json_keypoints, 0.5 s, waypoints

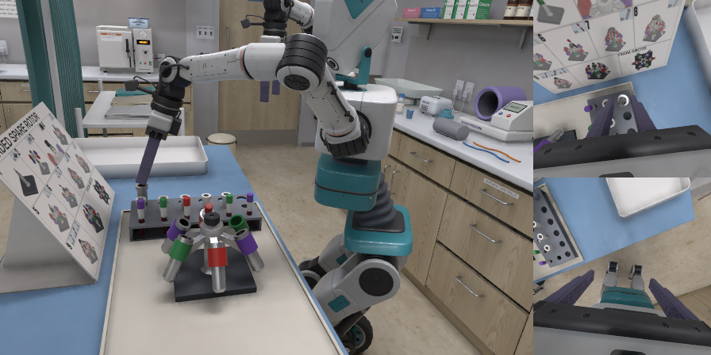R 299 57 281, 0 0 -100, 0 -100 0, 128. L 508 437 124, 29 14 -95, 41 -91 -1, 39. Base. Camera 13 1221 486, 22 -90 -37, -96 -26 6
{"right": {"points": [299.2, 57.3, 401.1, 299.2, 131.4, 281.1, 299.3, -16.6, 281.1]}, "left": {"points": [472.3, 420.5, 237.9, 519.8, 410.4, 124.2, 495.3, 464.6, 124.7]}, "base": [0.0, 0.0, 0.000]}

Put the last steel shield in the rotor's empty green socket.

{"right": {"points": [299.3, 57.8, 400.0, 299.3, 131.8, 280.1, 299.3, -16.2, 280.0]}, "left": {"points": [473.0, 421.2, 215.5, 513.7, 428.7, 102.4, 505.3, 447.4, 102.5]}, "base": [-0.3, 0.0, 0.000]}
